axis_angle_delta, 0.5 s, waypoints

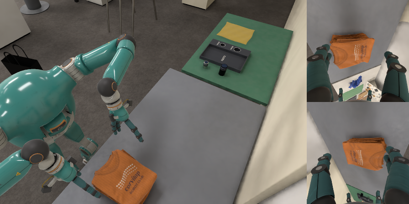R 528 -156 250, 41 11 -91, -91 8 -40, 126, tips 0 -76 145, 12 74 146, -12 74 147. L 534 92 250, 40 -14 -90, 91 -2 41, 126, tips 0 75 145, 12 -74 147, -12 -74 146. Base. Camera 852 -209 1000, -33 53 -78, 85 53 0

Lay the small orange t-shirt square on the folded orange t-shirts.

right position: -5.1 -2.0 0.8; rotation: 0.20 -0.75 0.63 3.5; thumb: 0.0 -0.1 0.0; index: 0.0 -0.1 0.1; middle: 0.0 0.0 0.0
left position: -5.2 2.2 0.8; rotation: -0.16 -0.70 0.70 3.3; thumb: 0.0 0.0 0.0; index: 0.0 0.0 0.0; middle: 0.0 0.1 0.1
